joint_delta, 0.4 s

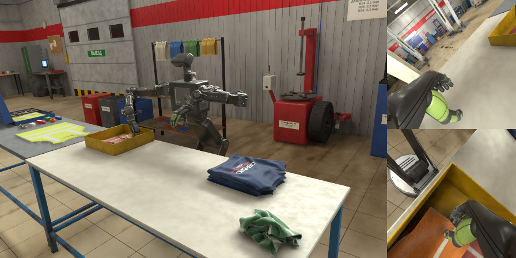R joints 87 62 -106 110 90 -64 -43, 388 -280 38, -1 -43 -90, 1 90 -43, 19, tips 16 30 124, 22 65 127, 5 64 126, -14 67 123, -30 68 111. L joints 71 81 -61 127 73 -59 30, 446 276 228, 15 -6 -99, -93 34 -16, 60, tips 15 -9 124, 21 -85 126, 4 -85 125, -13 -84 121, -28 -87 109. Torso joints 406. Base. Camera 1699 1511 729, -72 -64 -29, -65 76 -6

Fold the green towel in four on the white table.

R500508505504510504493536t500481500i499518498m499518499r502515499l502515498 L500500500500500500500499t500500500i500500499m500500500r500500500l500500500 B500500500
